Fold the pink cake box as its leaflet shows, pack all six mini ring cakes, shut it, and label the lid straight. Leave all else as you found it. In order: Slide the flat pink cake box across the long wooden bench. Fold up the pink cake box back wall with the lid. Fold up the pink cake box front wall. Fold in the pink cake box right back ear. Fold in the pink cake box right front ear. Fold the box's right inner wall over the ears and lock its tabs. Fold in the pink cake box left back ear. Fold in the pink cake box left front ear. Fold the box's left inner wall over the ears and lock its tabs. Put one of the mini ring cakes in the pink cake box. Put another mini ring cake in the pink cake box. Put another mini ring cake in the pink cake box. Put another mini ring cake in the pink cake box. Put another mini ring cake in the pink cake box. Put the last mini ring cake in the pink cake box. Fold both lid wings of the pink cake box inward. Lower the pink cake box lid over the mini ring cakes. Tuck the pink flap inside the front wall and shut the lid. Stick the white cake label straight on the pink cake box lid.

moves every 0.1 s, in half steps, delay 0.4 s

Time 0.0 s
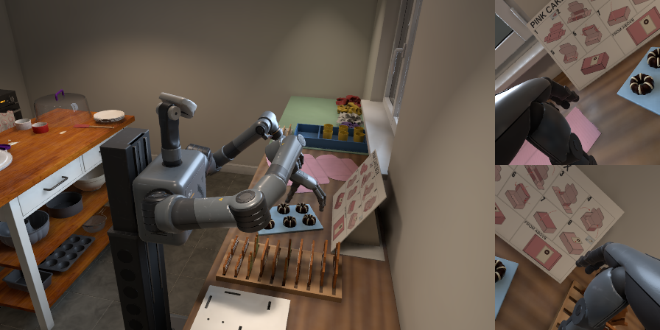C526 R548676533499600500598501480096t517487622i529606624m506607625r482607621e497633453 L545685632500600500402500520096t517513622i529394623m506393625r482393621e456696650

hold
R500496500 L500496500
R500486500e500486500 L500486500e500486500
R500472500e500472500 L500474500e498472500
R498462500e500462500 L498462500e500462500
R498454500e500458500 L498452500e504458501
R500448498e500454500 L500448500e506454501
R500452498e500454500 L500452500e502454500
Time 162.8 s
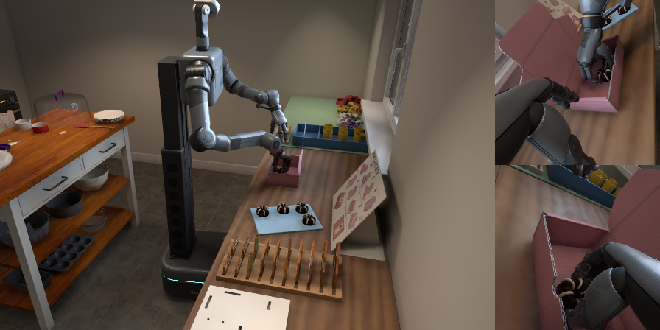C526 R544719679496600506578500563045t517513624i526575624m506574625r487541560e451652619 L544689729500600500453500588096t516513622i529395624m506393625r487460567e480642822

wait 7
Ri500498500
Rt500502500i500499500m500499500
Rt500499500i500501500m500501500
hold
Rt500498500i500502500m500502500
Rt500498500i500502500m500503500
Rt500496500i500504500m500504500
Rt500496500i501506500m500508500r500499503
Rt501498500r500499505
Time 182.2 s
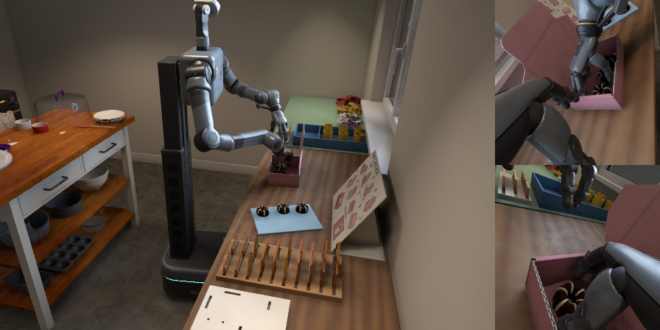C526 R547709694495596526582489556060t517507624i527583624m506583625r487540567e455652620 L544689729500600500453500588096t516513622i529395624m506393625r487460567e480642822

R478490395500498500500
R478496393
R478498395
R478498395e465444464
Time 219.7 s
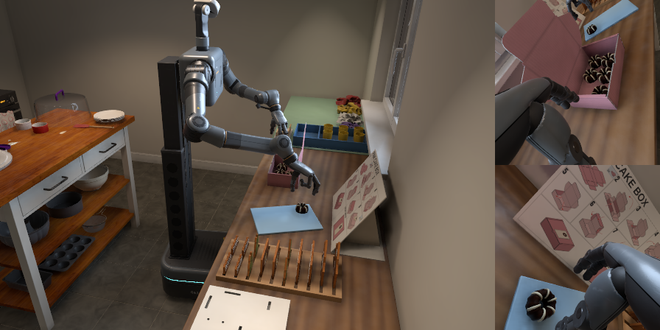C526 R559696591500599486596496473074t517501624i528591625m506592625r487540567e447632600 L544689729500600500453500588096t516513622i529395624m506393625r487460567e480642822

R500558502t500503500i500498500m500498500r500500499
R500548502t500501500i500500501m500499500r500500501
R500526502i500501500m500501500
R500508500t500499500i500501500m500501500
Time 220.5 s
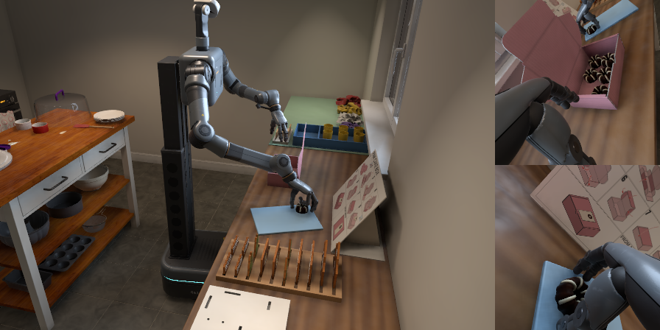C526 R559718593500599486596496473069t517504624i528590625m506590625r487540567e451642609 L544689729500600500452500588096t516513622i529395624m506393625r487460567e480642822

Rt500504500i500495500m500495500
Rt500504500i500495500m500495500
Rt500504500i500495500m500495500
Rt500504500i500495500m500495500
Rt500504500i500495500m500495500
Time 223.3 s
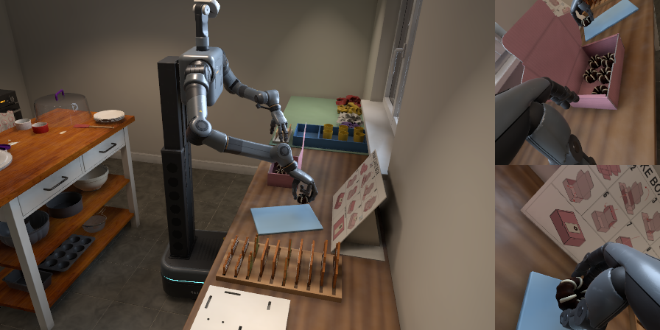C526 R559706593500599486596496473044t517515624i526576625m506575625r487541559e449636604 L544689729500600500453500588096t516513622i529395624m506393625r487460567e480642822

R485466505500492500500
R469440512500484498500
R449452520500474498500
R435482527500468498500
R435496535500464498500t501506499i500496499m500496499
R442500543500464498500
R451500555501464496500
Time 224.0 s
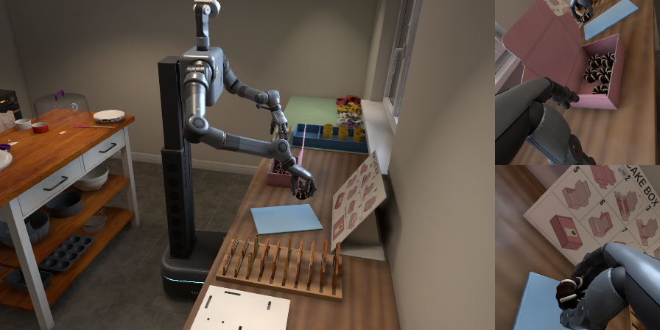C526 R555698594502599486598495481044t517515624i526576625m506575625r487541559e441629599 L544689729500600500452500588096t516513622i529395624m506393625r487460567e480642822

R458500569500464498500
R470498583500464498500
R481498596500466498500
R490498602500468498500
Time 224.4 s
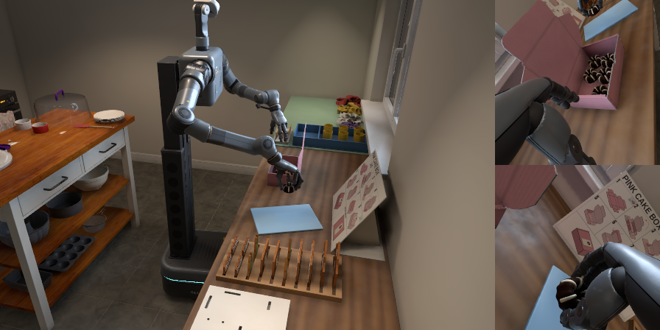C526 R541697602508599487600493507043t517515624i526575624m506574624r487541559e429619596 L544689729500600500453500588096t516513622i529395624m506393625r487460567e480642822

R496498602500470498500
R505500601500472498500
R513500601502476498500
R521498599502480498500
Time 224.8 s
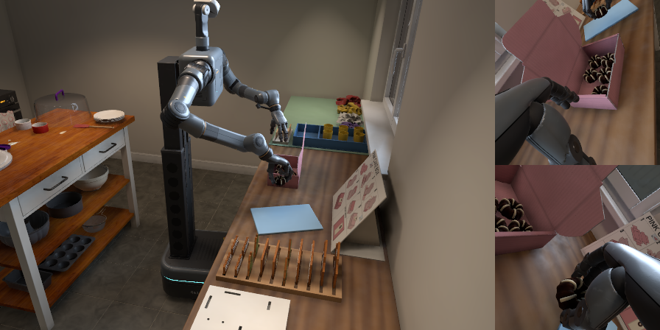C526 R535697622513599489594491533043t517515623i526575624m506574624r487541559e428616595 L544689729500600500453500588096t516513622i529395624m506393625r487460567e480642822

R528500598500482498500
R532500599500484498500
R532500599500484500500
R532500597500484498500
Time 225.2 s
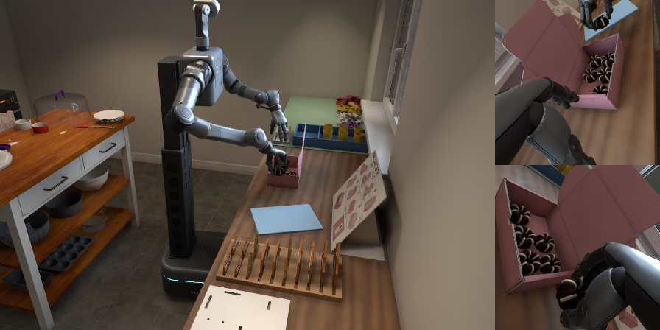C526 R537696644516598493585489551043t517515623i526575624m506573624r487541559e435624597 L544689729500600500452500588096t516513622i529395624m506393625r487460567e480642822

R537502594502486498500
R546512588502488500500
R556524574500492500500
R558546554500496498500
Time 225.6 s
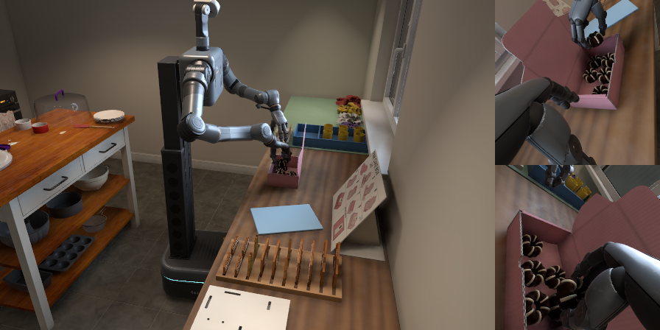C526 R543696666518598494578489562043t517515623i526575624m506573624r487541559e447636603 L544689729500600500452500588096t516513622i529395624m506393625r487460567e480642822

R550562531
R530568513
R512566501
R501556496
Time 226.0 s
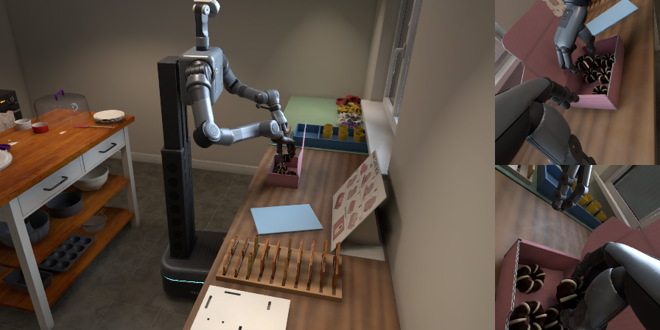C526 R554700684519598496573488568043t517515623i526575624m506573624r487541559e461645614 L544689729500600500452500588096t516513622i529395624m506393625r487460567e480642822

R499540496
R498522498500500500500
hold
hold
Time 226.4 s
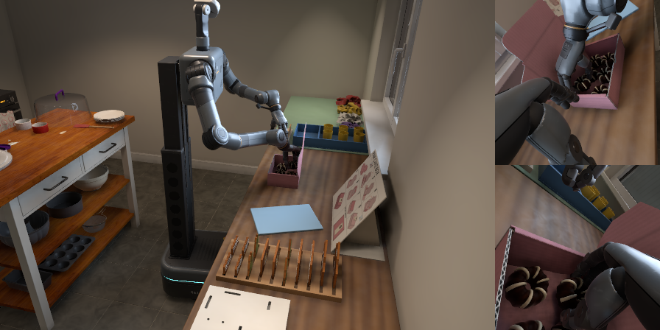C526 R560715688519598496572488568043t517515623i526575624m506573624r487541559e464650621 L544689729500600500452500588096t516513622i529395624m506393625r487460567e480642822

hold
hold
hold
hold
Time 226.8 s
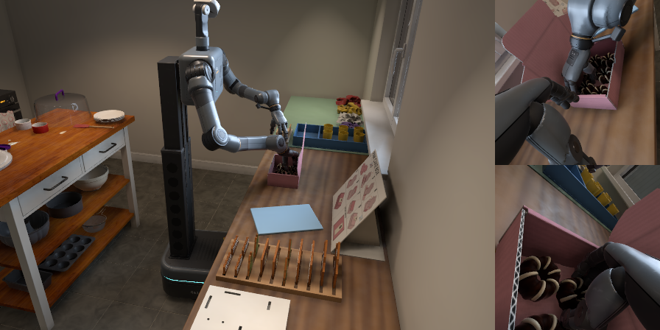C526 R560719687519598496572488568042t517515623i526575624m506573624r487541559e464651622 L544689729500600500453500588096t516513622i529395624m506393625r487460567e480642822

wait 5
Rt501504500i500499500m500499500
Rt500501500
Rt500499500i500501500m500501500
Rt500498500i500501500m500502500
Rt500498500i500502500m500502500
Rt500497500i500503500m500503500
Rt500493500i501506500m500508500r500500502
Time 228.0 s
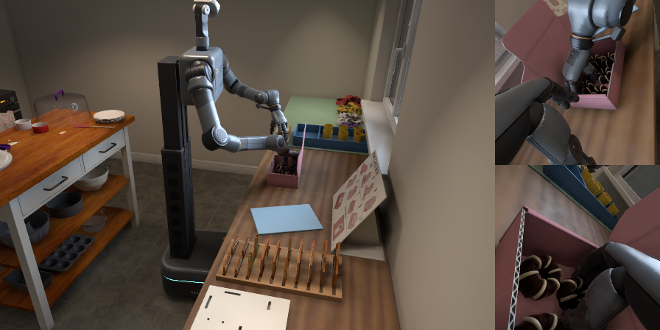C526 R560719687519598496573488568043t517515623i526575624m506574625r487541559e464651622 L544689729500600500453500588096t516513622i529395624m506393625r487460567e480642822

Rr500499504
Rt501493500i500504500r500499505
Rt501494500i500503500m500504500r500499505
hold
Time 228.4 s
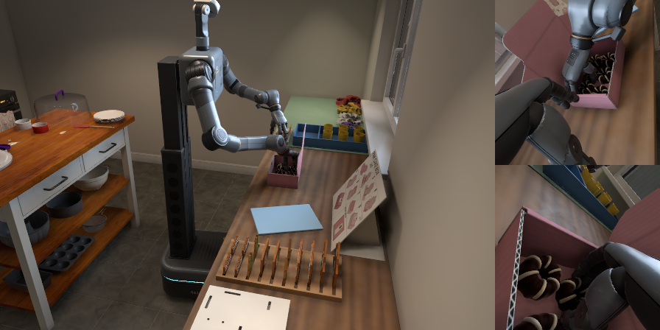C526 R560719687519598496573488568048t516513623i526578624m506577625r487541559e464651622 L544689729500600500452500588096t516513622i529395624m506393625r487460567e480642822

Rt501495501i500502501m500503500r500500502
Rm500503500
R502502498m500503500
R500490498t501496500i500502500
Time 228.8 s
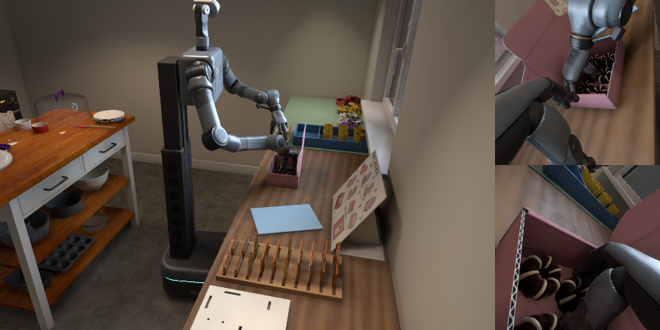C526 R560719687519598496572488568057t516509623i527583624m506582625r487540565e464651622 L544689729500600500453500588096t516513622i529395624m506393625r487460567e480642822

R500458500t501500500i500500499m500499500
R500426502t501514499i500494499m500492499r500500499e505474468
R492408500t501530496i499486499m500485497r500500497
R479408491502504502500t501530495i499487499m500486497
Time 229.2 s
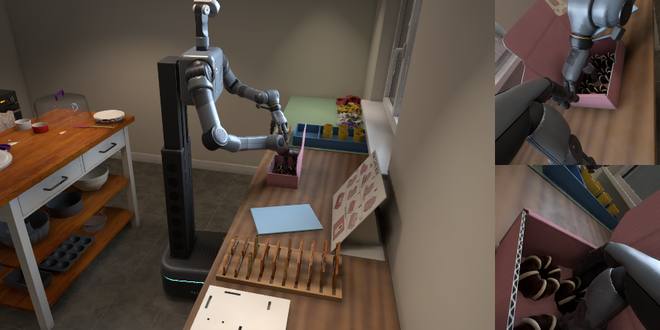C526 R560718687519598496573488568061t517507624i527584625m506584625r487540566e464650621 L544689729500600500453500588096t516513622i529395624m506393625r487460567e480642822

R461432465505516507500t500510498i500497500m500498499r500500499
R444458439505524513500t499482502i501513501m500514502r500500502
R437476423505528515500t499468503i502519501m500521503r500500503
R436484417506532518500t499473502
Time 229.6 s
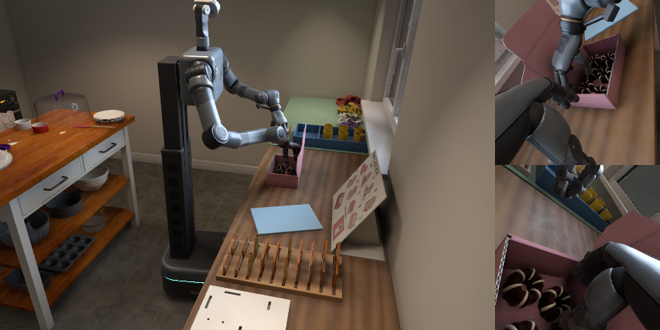C526 R559702687520598497573488568035t518524623i526576624m506574623r487540564e463644614 L544689729500600500453500588096t516513622i529395624m506393625r487460567e480642822

R437488415506534518500
R446490427505528515500i500503500
R470494459502516509500
hold
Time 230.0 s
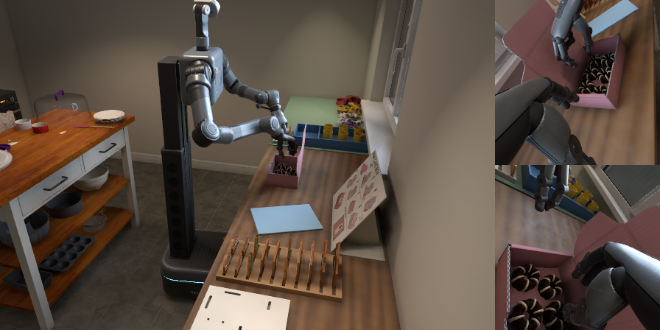C526 R546693673509600498585493553059t517511624i527587625m506587625r487540566e449638605 L544689729500600500453500588096t516513622i529395624m506393625r487460567e480642822

hold
R502502500
hold
hold
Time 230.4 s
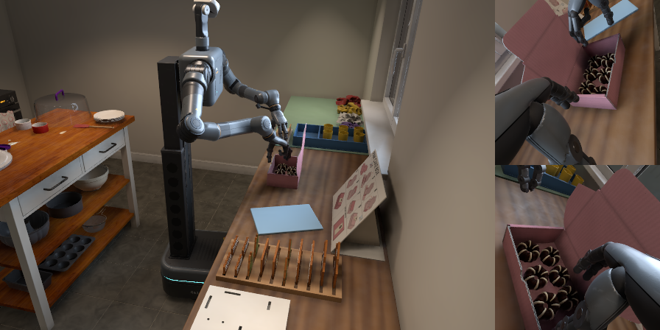C526 R537691661501600500593499537074t516501624i528592625m506591625r487540566e441632601 L544689729500600500453500588096t516513622i529395624m506393625r487460567e480642822

hold
hold
hold
hold
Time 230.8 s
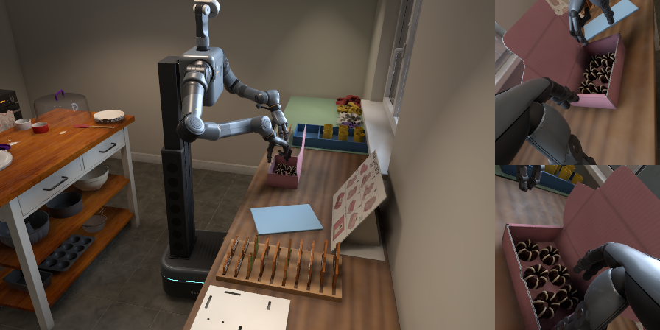C526 R537692661500600500593500537074t516501624i528592625m506591625r487540566e441632601 L544689729500600500452500588096t516513622i529395624m506393625r487460567e480642822

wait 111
R497498495t500499500i500501500m500502500 L501500494498502500500
R486494470501502496500t500493500i501506500m500507500 L505504458492510498500
R475488443504504491500t500488499i501511499m500513500 L510508418487520495500
R472484432505504489500t501488498i501512498m500513499 L512508398483524494500
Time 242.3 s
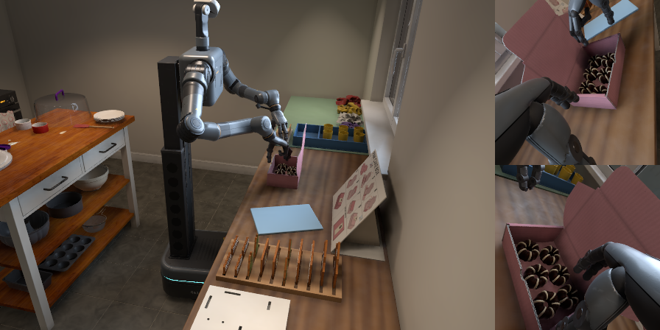C526 R537692661500600500593500537074t516501624i528592625m506591625r487540566e441632601 L544689729500600500453500588096t516513622i529395624m506393625r487460567e480642822

R471484428505504489500t501492498 L512508396481524494500
R470484432505504489500m500504500 L513510401481524494500
R472484441503504488500 L513510404481522494500
R483490466i500501500 L513516413483518494500
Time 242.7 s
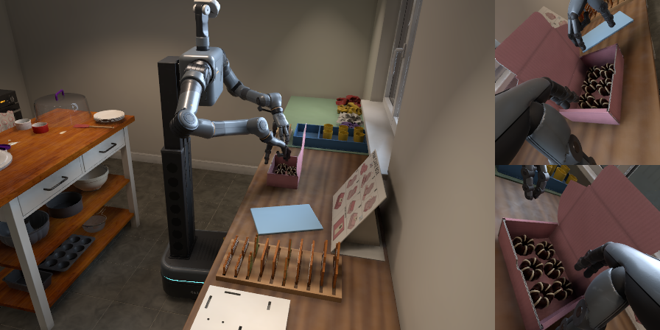C526 R533689651506600502593494535095t516491623i529602624m506603625r487540567e432624597 L546691714502600491464509593096t516513622i529395624m506393625r487460567e487646814

R496498489500502498500 L513526421489514495500
R502500498 L513538433495508497500
L511546449496502499500
L506550473
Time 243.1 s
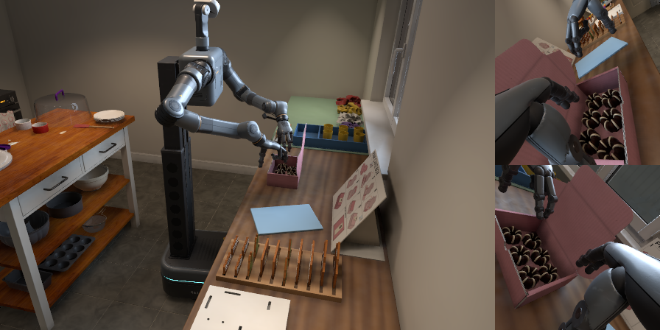C526 R528686639513599504594486532096t517487622i529606623m506607625r487540567e421613596 L549693693504597477480523595096t516513622i529395624m506393625r487460567e496649801

L500548492
L500530502
hold
hold
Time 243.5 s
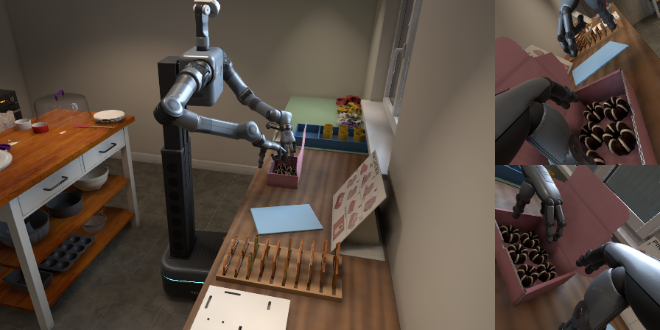C526 R528686638513599505594486532096t517487622i529606623m506607625r487540567e421613596 L552703681504597475484526595096t516513622i529395624m506393625r487460567e500651790

L500500500
hold
hold
hold
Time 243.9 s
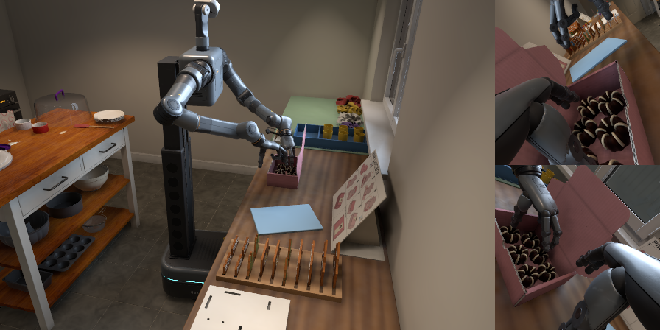C526 R528686639513599504594486532096t517487622i529606623m506607625r487540567e421613596 L552707681504597474484526595096t516513622i529395624m506393625r487460567e499652789

hold
hold
hold
hold
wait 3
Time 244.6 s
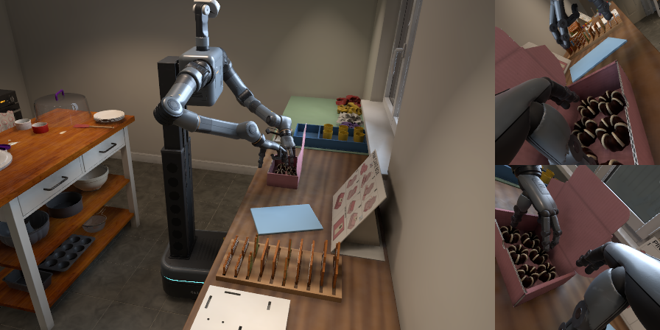C526 R528686638513599505594486532096t517487622i529606623m506607625r487540567e421613596 L552707681504597474484526595096t516513622i529395624m506393625r487460567e499652789

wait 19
L498514498
L497528497
L497528497
L498518498
L500514500
L500514500
L499508496
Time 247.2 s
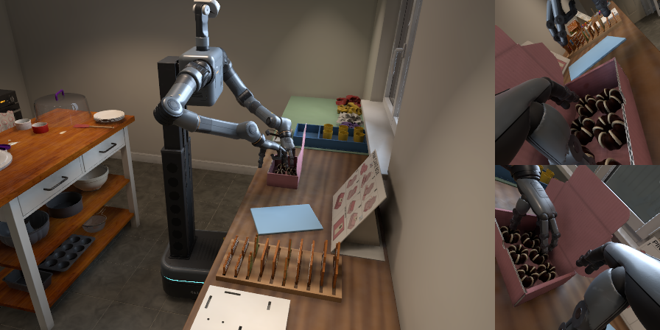C526 R528686638513599504594486532096t517487622i529606623m506607625r487540567e421613596 L551711681504597474484526595096t516513622i529395624m506393625r487460567e499652788

L496502491
L494500489
L494500489
L494500489t501499501
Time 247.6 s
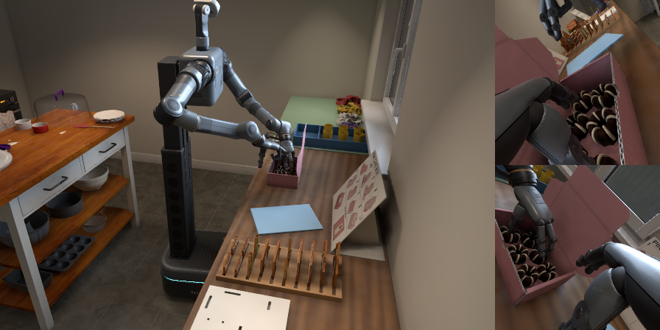C526 R528686638513599504594486532096t517487622i529606623m506607625r487540567e421613596 L551714680504597474484526595096t516513622i529395624m506393625r487460567e498653787

L494500489
hold
hold
L502490502
